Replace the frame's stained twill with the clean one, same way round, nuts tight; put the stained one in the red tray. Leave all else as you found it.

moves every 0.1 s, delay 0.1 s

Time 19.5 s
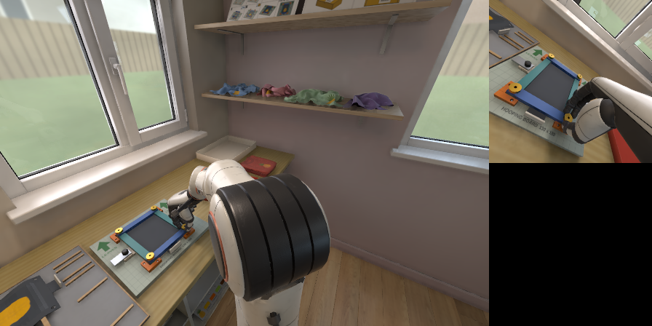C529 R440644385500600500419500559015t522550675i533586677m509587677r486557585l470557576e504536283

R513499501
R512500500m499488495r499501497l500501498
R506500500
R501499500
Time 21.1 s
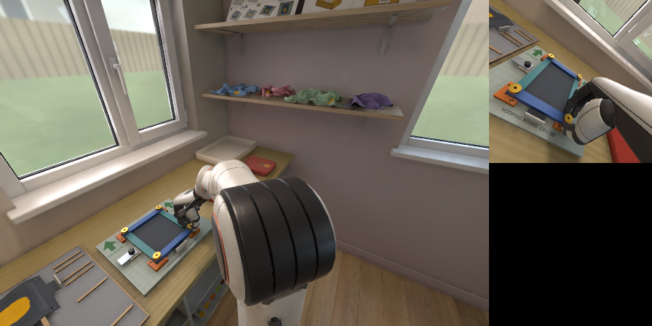C529 R444644385500600500419500559023t521545676i534589678m508590677r486559580l469560572e505536283

Rt500497500i500501500m500501500r500499503l500500504
R499500500i500501500r500498508l500498505
R494498504t500497500i500501500r500499506l501497508
R490497509t500498501m501501501l501498505
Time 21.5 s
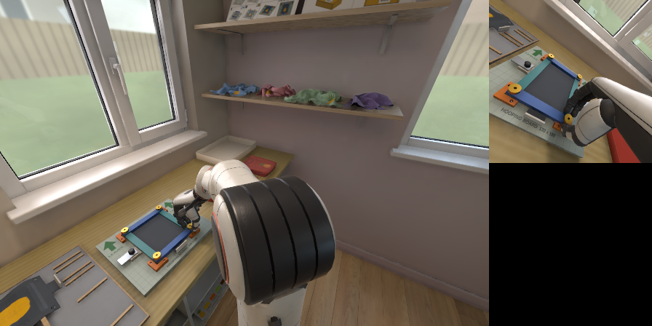C529 R443644386500600500419500559028t521542676i534591678m508591677r486557587l469557578e504536284

R494498513r500500503
R498498515i500501500r500500503l501500502
R497499516t499505499r500500503
R493500515r500500503
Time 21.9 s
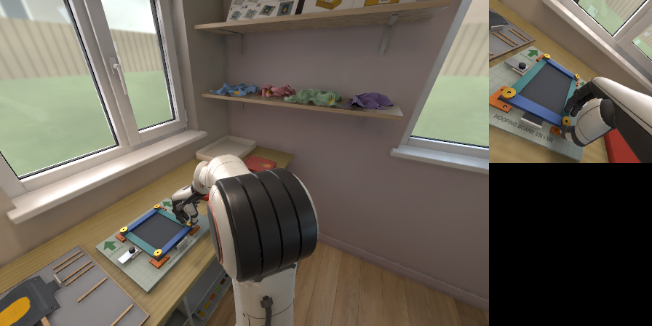C529 R441643392500600500419501559032t522539677i534592678m509592678r486557590l470557582e502536290

R488499510t500504499r500500503l500499501
R485499504t500505499l500499501
R484499496
R485499491
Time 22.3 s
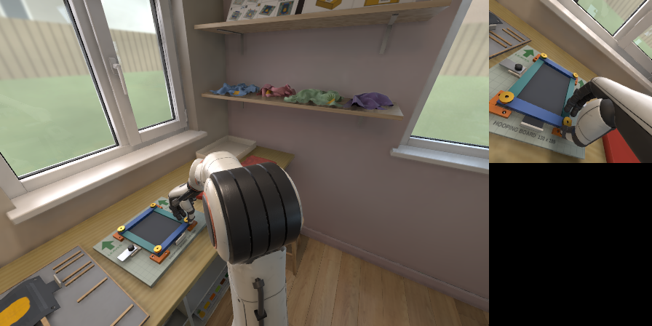C529 R435643394501600499419501559032t520539677i534592678m509592678r486557593l469556584e500537293

R490499486t502505499
R497499483
R504498483t501499500l501500501
R508499485t500498501
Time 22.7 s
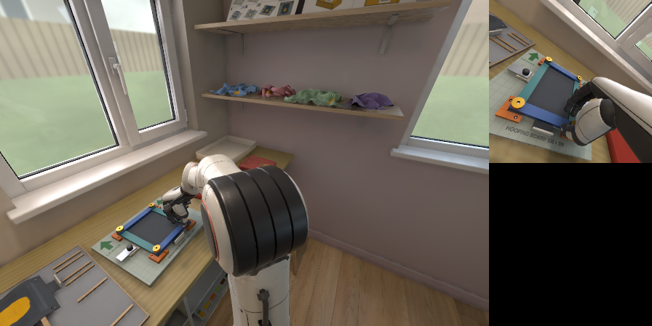C529 R433643389500600500419500559027t521544676i534592678m509592678r486557593l469556584e501537290

R513499490t500497501
R516500496
R516500503
R515500508
